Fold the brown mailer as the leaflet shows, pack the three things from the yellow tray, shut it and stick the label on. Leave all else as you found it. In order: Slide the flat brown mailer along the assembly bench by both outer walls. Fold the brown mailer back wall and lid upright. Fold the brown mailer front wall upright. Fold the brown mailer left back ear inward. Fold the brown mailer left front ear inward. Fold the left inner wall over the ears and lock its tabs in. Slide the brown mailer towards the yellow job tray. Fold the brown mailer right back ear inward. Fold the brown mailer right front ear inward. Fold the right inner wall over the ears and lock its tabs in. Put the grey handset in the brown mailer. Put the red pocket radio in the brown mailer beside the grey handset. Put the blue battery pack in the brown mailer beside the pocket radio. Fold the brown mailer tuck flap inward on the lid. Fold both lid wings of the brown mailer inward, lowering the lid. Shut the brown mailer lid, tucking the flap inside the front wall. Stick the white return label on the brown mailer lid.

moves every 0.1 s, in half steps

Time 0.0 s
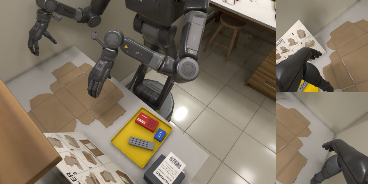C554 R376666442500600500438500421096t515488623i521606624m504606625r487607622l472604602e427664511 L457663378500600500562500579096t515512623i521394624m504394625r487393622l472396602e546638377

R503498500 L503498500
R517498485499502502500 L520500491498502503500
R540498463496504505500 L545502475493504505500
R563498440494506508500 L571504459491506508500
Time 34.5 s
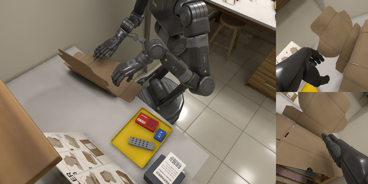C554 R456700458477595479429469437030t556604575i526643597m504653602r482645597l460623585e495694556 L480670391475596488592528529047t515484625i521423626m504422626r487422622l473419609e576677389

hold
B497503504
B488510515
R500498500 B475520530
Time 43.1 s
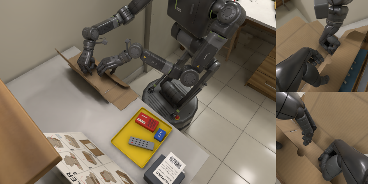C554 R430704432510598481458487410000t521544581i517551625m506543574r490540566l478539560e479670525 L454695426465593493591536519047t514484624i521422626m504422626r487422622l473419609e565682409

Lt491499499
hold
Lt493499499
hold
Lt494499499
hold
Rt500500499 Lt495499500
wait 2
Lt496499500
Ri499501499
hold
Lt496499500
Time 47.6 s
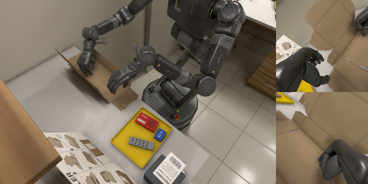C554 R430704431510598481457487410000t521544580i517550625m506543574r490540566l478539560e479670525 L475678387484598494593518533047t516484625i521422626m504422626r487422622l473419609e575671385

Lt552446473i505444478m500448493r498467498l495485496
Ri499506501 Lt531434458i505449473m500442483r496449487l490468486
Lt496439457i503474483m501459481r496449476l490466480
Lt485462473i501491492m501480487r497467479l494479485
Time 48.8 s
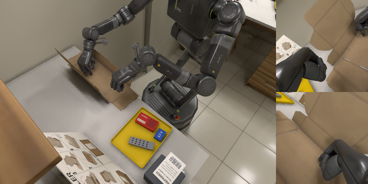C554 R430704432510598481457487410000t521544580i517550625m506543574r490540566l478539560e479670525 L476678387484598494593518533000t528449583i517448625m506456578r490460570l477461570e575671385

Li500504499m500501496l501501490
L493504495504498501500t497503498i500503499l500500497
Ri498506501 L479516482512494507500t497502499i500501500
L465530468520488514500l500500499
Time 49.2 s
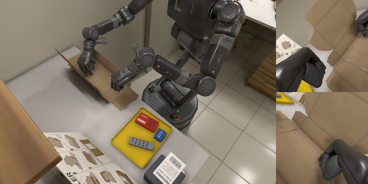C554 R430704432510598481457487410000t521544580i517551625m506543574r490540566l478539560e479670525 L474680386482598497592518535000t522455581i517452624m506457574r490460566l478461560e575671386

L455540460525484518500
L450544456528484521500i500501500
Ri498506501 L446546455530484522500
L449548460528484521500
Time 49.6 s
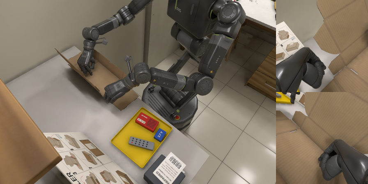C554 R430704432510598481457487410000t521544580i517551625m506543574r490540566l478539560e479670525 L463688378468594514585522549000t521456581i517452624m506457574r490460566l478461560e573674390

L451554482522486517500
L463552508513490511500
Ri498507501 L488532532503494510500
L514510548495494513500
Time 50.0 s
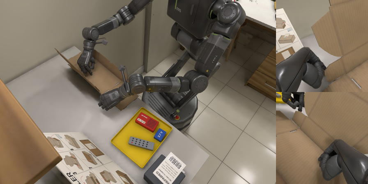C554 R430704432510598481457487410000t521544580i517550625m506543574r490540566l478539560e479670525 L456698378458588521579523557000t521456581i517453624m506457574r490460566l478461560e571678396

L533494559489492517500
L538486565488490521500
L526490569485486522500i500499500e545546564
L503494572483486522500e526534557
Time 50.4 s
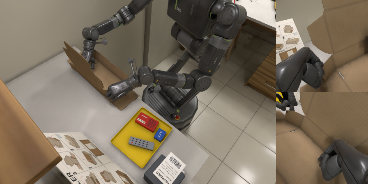C554 R430704432510598481457487410000t521544580i517551625m506543574r490540566l478539560e479670525 L462696390445583510570539560000t521456581i517453624m506457574r490460566l478461560e581688407

L479498573482490519500e500520547
L459500566481494510500i499498501e475506533
L443506551480498501500e451486512
L432510533479498494500i499497501e437474496
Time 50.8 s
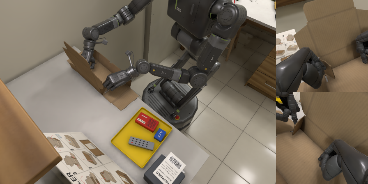C554 R430704432510598481457487410000t521544580i517551625m506543574r490540566l478539560e479670525 L455696403438578496563552558000t521456581i517453624m506457574r490460566l478461560e577690414

L431518513479498492500e434474501
Ri499506501 L442520500481498493500
L467512498489500496500
L498500499498500499500
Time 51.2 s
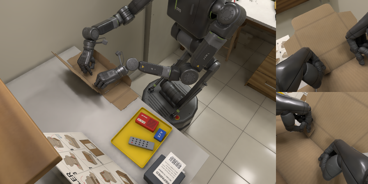C554 R430704432510598481457487410000t521544580i517551625m506543574r490540566l478539560e479670525 L444699405442580486565556551000t521456581i517452625m506457574r490460566l478461560e566685416

L536488496512500502500
L563480491521502508500
L573482476522502508500
L573488465519504505500
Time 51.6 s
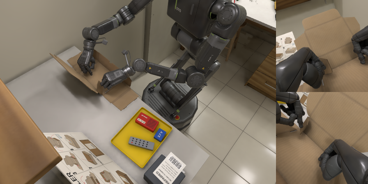C554 R430704432510598481457487410000t521544580i517551625m506543574r490540566l478539560e479670525 L454696403438579495563553557000t521456581i517451625m506457574r490460566l478461560e576689412

Ri499506501 L568486459513514500500i500501500
L563480462505524493500
L557474466498530489500
Ri499505501 L551472472496532488500
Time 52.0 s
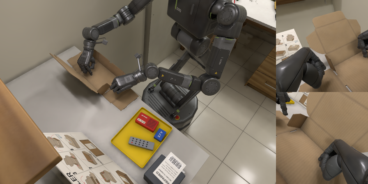C554 R430704432510598481457487410000t521544580i517551625m506543574r490540566l478539560e479670525 L468692396441581507572548550000t521456581i517452624m506457574r490460566l478461560e590683395

L543478477497528490500
L532484484496520492500
L515490493498512495500
hold
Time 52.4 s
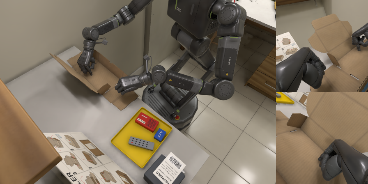C554 R430704432510598481457487410000t521544580i517551625m506543574r490540566l478539560e479670525 L475689393447584513581545537000t521456581i517452624m506457574r490460566l478461560e597674382

hold
hold
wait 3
L499500502
hold
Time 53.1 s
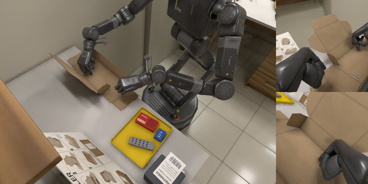C554 R430704432510598481457487410000t521544580i517551625m506543574r490540566l478539560e479670525 L475689393448584514582545537000t521456581i517452624m506457574r490460566l478461560e597673382

hold
hold
Ri499506501 L505498504496512500500
L512494509490524503500
L518492509488532504500
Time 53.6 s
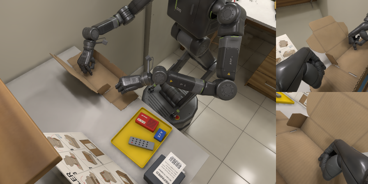C554 R430704432510598481457487410000t521544580i517551625m506543574r490540566l478539560e479670525 L476688394448584515584547528000t521456581i517452624m506457574r490460566l478461560e598670379

L521494512488536504500
L521492512486538503500
L521492512486538503500
L519492511488536504500
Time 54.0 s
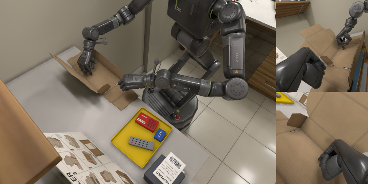C554 R430704432510598481457487410000t521544580i517551625m506543574r490540566l478539560e479670525 L481687397450584520586551501000t521456581i517452624m506457574r490460566l478461560e601657369

L519494513488536504500
L515494510489530502500
L512496502491522501500e491440479
L509496503493518502500e500486496
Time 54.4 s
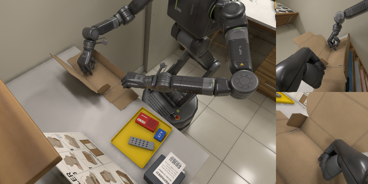C554 R430704432510598481457487410000t521544580i517551625m506543574r490540566l478539560e479670525 L485686398453585523583552479000t521456581i517452624m506457574r490460566l478461560e600640361

L509496510493520502500e509518505
L512494513490526503500e509532510
L518492515488534504500
L524502526488534504500
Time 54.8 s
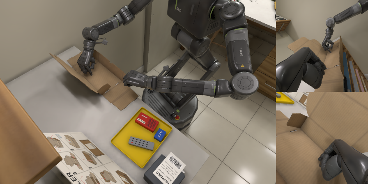C554 R430704432510598481457487410000t521544580i517551625m506543574r490540566l478539560e479670525 L488685400455586526576551461000t521456581i517452624m506457574r490460566l478461560e601644363

L532514540488532504500
L529532555493522502500
L519550563
L496552550
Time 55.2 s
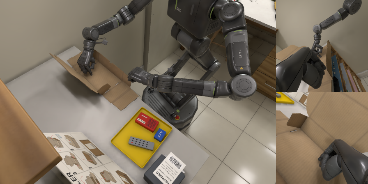C554 R430704432510598481457487410000t521544580i517551625m506543574r490540566l478539560e479670525 L494691411458586528568550447000t521456581i517452624m506457574r490460566l478461560e603649365

L470540523
L447520493501500498500
L438504471503500497500e447510510
L430494470
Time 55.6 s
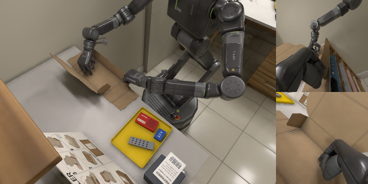C554 R430704432510598481457487410000t521544580i517551625m506543574r490540566l478539560e479670525 L485697411459587529569550447000t521456581i517453624m506457574r490460566l478461560e594654368

L425494483503500499500
L426496509500500496500i500499500
L431498530497498490500
L443500549495498485500i500497501
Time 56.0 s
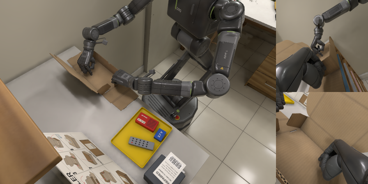C554 R430704432510598481457487410000t521544580i517550625m506543574r490540566l478539560e479670525 L471696412462588529570548447000t521456581i518455623m506457574r490460566l478461560e579654371

L458504561495500479500i499496502e424458508
L475510568496502477500i499496502
L489518564499500478500i499498501
L499516544503500486500
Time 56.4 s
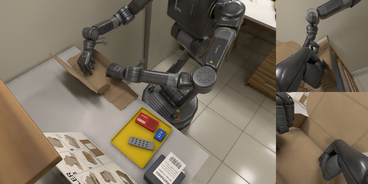C554 R430704432510598481457487410000t521544580i517550625m506543574r490540566l478539560e479670525 L465698424476593527576535446000t521456581i517451625m506457574r490460566l478461560e566647373

Ri499507501 L501506520502500494500
L501492479500500506500
L502480448497500518500
L518480423499498525500
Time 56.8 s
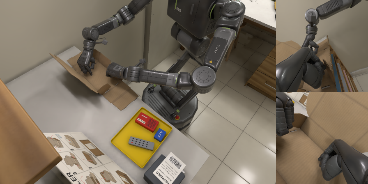C554 R430704432510598481457487410000t521544580i517550625m506543574r490540566l478539560e479670525 L465697422473592528575538446000t521456581i517452625m506457574r490460566l478461560e568648373

L536488420503498527500i499500500
L539486425505488517500i500501500e574514478
L528472436502476501500
L515458444500468489500
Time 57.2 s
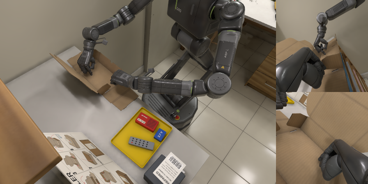C554 R430704432510598481457487410000t521544580i517551625m506543574r490540566l478539560e479670525 L471694408461588527573548452000t521456581i517452624m506457574r490460566l478461560e582650368

L509454448499464485500i500499500
L506458455499466485500
L505466463500472487500
L503480480501484492500e502456490
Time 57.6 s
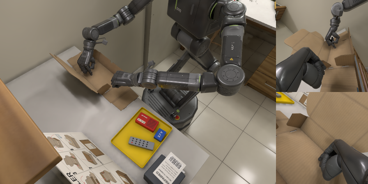C554 R430704432510598481457487410000t521544580i517551625m506543574r490540566l478539560e479670525 L474685396464592517588539472000t521456581i517452624m506457574r490460566l478461560e584633362

L501492492500492496500
hold
hold
L490510475496494492500
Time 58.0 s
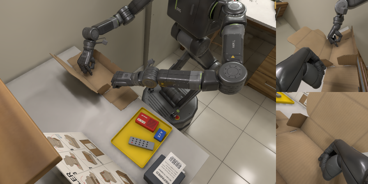C554 R430704432510598481457487410000t521544580i517551625m506543574r490540566l478539560e479670525 L474684395466593515589537475000t521456581i517452624m506457574r490460566l478461560e584630361

L482520446495488485500
L475528424492482480500
L474534416489480477500
L477542419489480477500
